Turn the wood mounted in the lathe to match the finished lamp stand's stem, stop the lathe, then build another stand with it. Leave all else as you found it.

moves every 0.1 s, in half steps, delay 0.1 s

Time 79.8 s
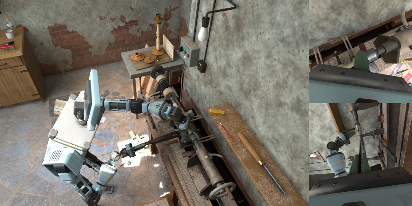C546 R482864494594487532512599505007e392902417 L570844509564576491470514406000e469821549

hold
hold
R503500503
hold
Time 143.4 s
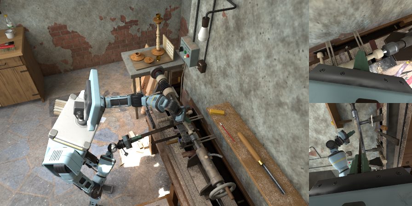C546 R475863511593489535510599504007e393903430 L564844528564576495476514404000e468827571

hold
R502496500
hold
hold
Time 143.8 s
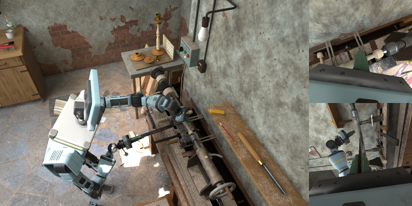C546 R475863512593489535510599503007e393903430 L564844528564576495476514404000e468827571

R502496500
R500494500
R491486496500500500500
R485482494502500502500
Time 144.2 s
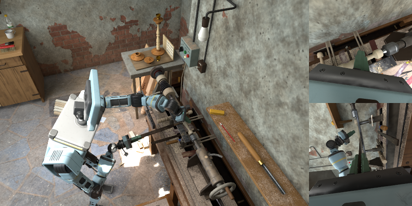C546 R475862511593490535509600503007e393903430 L564844528564576495476514404000e468827571

R488488497
hold
hold
hold
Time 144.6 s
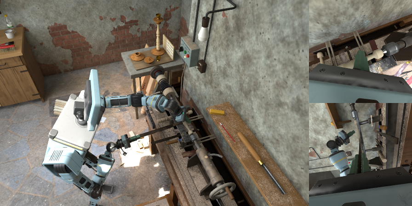C546 R473861511593492535507600503007e393903430 L564844528564576495476514404000e468827571

hold
hold
hold
hold
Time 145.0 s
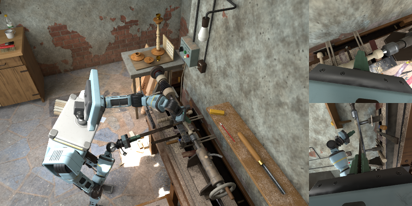C546 R473861511593492535507600503007e393903430 L564844528564576495476514404000e468827571

hold
hold
hold
hold
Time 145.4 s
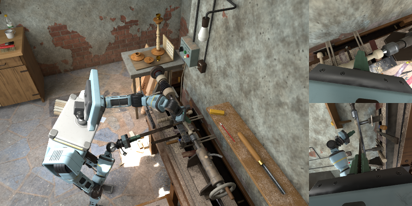C546 R473861511593492535507600503007e393903430 L564844528564576495476514404000e468827571

hold
hold
hold
hold
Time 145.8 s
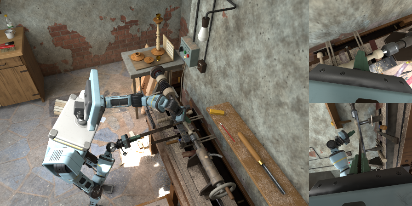C546 R473861511593492535507600503007e393903430 L564844528564576495476514404000e468827571

hold
hold
hold
hold
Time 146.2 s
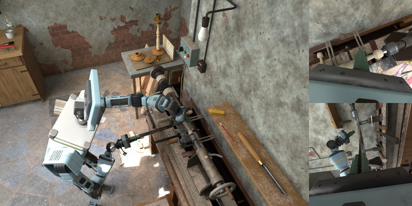C546 R473861511593492535507600503007e393903430 L564844528564576495476514404000e468827571

hold
hold
hold
hold
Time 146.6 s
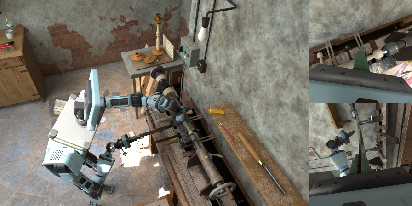C546 R473861511593492535507600503007e393903430 L564844528564576495476514404000e468827571

hold
hold
hold
hold
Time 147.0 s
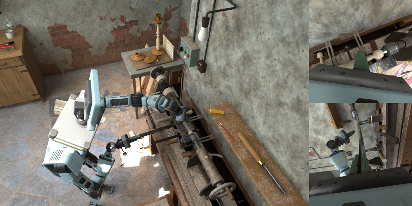C546 R473861511593492535507600503007e393903430 L564844528564576495476514404000e468827571

hold
hold
hold
hold
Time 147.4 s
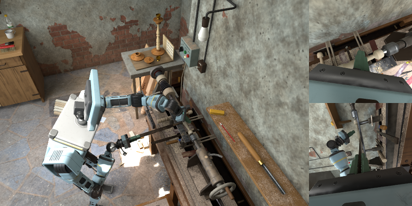C546 R473861511593492535507600503007e393903430 L564844528564576495476514404000e468827571

hold
hold
hold
hold
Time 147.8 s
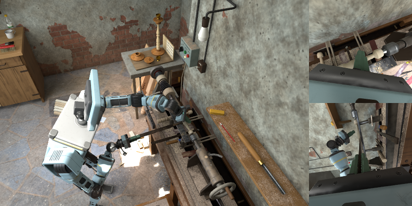C546 R473861511593492535507600503007e393903430 L564844528564576495476514404000e468827571

hold
hold
hold
hold
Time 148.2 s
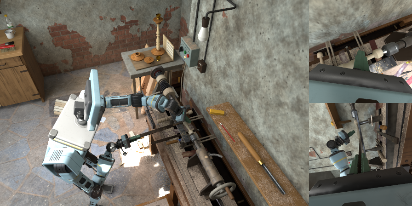C546 R473861511593492535507600503007e393903430 L564844528564576495476514404000e468827571

hold
hold
hold
hold
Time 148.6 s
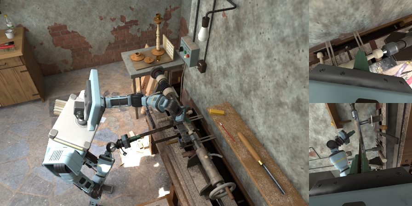C546 R473861511593492535507600503007e393903430 L564844528564576495476514404000e468827571

R500494500502500492500
R498494500502498490500
R499496496
R499496496501498494500
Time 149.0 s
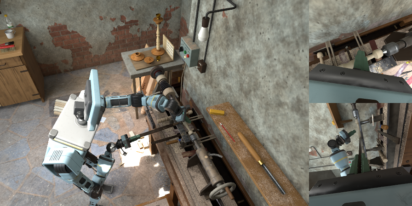C546 R473860511593490536509599504007e393903429 L564844528564576495476514404000e468827571

hold
R500496502
R499496504502500498500
R502498502
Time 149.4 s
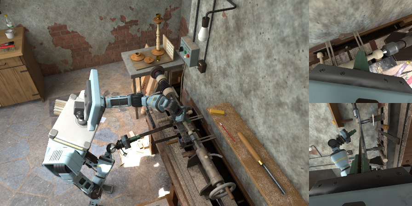C546 R473860511592490537510599504007e393903429 L564844528564576495476514404000e468827571

R502502500
R504508501501500494500
R506506501e505498495
R508500502e513496497
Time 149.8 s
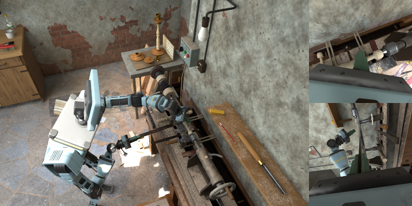C546 R474862511592490537509599504007e393903429 L564844528564576495476514404000e468827571

R506496501e506498501
Re499500504
R500496500
hold
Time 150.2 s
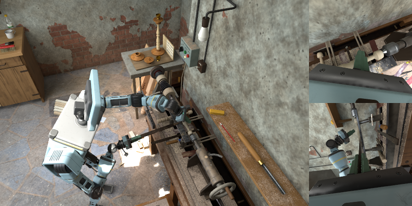C546 R475862511592490537509599504007e394902429 L564844528564576495476514404000e468827571

hold
hold
hold
L498498500
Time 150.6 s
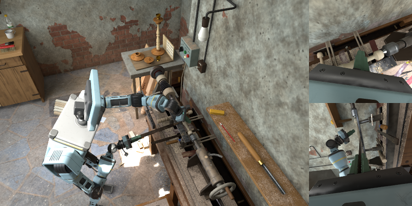C546 R475862511592490537509599504007e394902429 L564844528564576495476514404000e468827571

hold
hold
hold
hold
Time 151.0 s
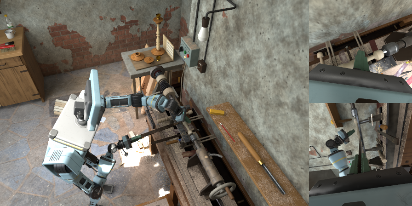C546 R475862511592490537509599504007e394902429 L564844528564576495476514404000e468827571

hold
hold
R500498502
R501498504
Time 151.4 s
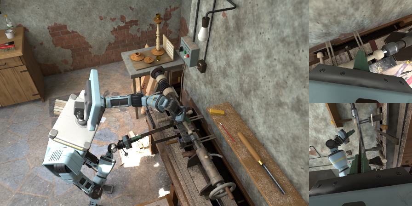C546 R475862511592490537509599504007e394902429 L564844528564576495476514404000e468827571

R501498504
hold
hold
R502496500
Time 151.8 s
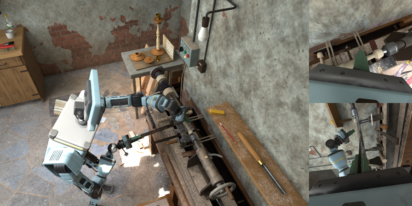C546 R475863512592489537510599504007e394903429 L564844528564576495476514404000e468827571

R502496500
hold
hold
R502496500
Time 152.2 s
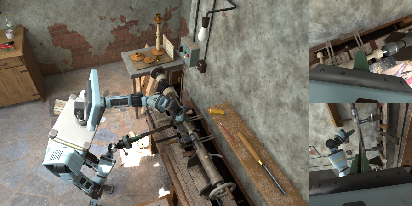C546 R475863512592489537510599504007e394903429 L564844528564576495476514404000e468827571

hold
hold
hold
hold
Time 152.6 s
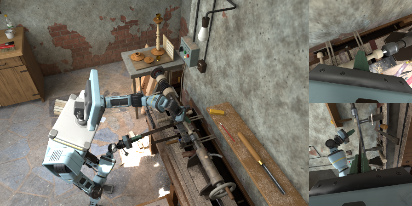C546 R475863512592490537510599504007e394902429 L564844528564576495476514404000e468827571

hold
hold
R500496500501498496500
hold
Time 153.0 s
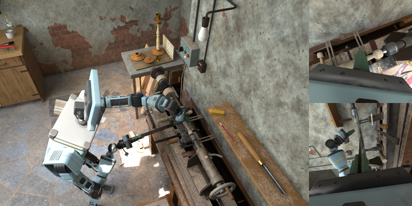C546 R475863512592490537510599504007e394902429 L564844528564576495476514404000e468827571

R500498500
R502498502
hold
hold
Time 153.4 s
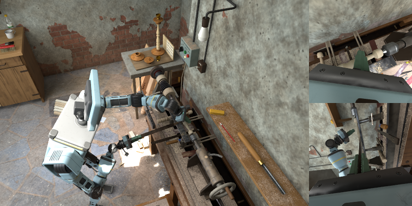C546 R475863512592489537510599504007e394902429 L564844528564576495476514404000e468827571

hold
R502498500
hold
hold
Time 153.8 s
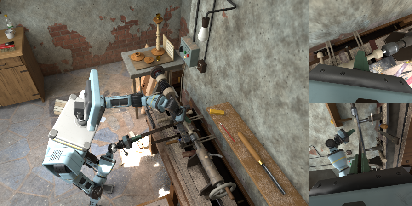C546 R475863512592489537510599504007e394903429 L564844528564576495476514404000e468827571

R502498500
hold
hold
hold
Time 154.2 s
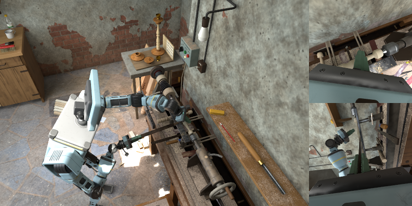C546 R475863512592489537510599504007e394903429 L564844528564576495476514404000e468827571

hold
hold
hold
R503498503
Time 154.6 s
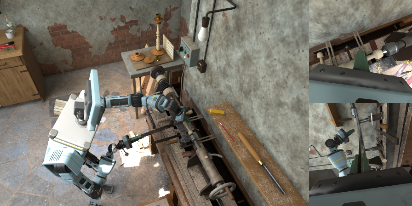C546 R475863512592489537510599504007e394902429 L564844528564576495476514404000e468827571

R505500503 L500502500
R506500501
hold
hold
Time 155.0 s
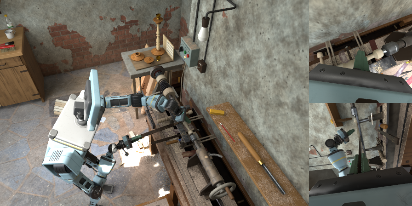C546 R475863512592489538510599504007e394902429 L564844528564576495476514404000e468827571

hold
hold
hold
hold
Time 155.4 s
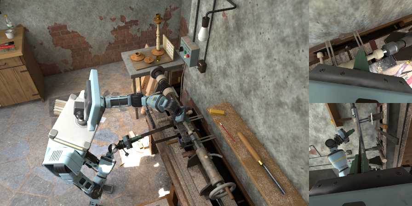C546 R475863512592489538510599504007e394902429 L564844528564576495476514404000e468827571

hold
R504496501
R495492497500500500500
R485484494499500504500
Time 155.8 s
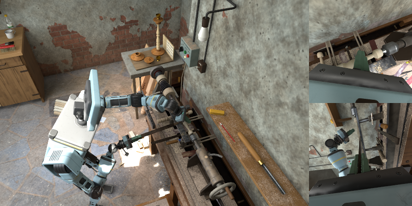C546 R475863512592489538510599504007e394902429 L564844528564576495476514404000e468827571

R486484497
hold
hold
R498496500
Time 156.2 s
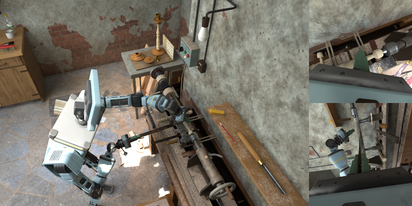C546 R474861512592492538507600503007e395902429 L564844528564576495476514404000e468827571

hold
hold
hold
hold
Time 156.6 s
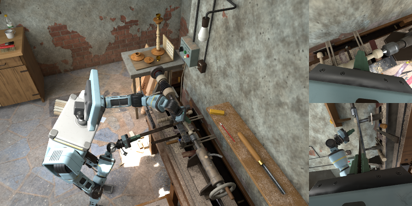C546 R473861512592492538507600503007e394902429 L564844528564576495476514404000e468827571

hold
hold
hold
hold
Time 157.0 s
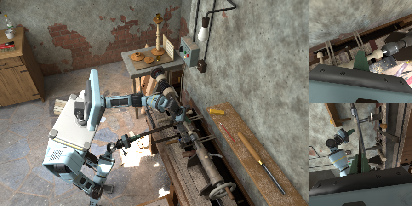C546 R473861512592492538507600503007e395902429 L564844528564576495476514404000e468827571

hold
hold
hold
hold
